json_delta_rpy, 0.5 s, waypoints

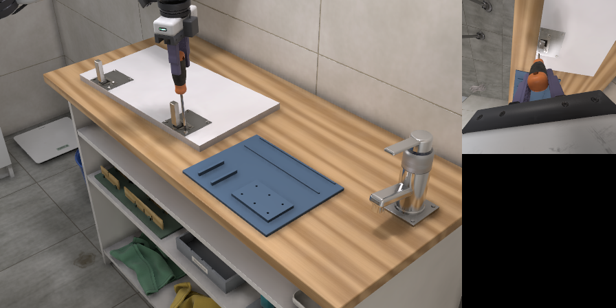R 769 210 201, 0 0 -100, 70 71 0, 31. Camera 481 -944 778, 27 78 -57, 94 -35 -4

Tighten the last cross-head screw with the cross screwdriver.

{"arm": {"position": {"x": 1.9, "y": 4.3, "z": 0.3}, "rotation": {"roll": -0.1, "pitch": -0.1, "yaw": 66.5}, "grip": 0.20}}
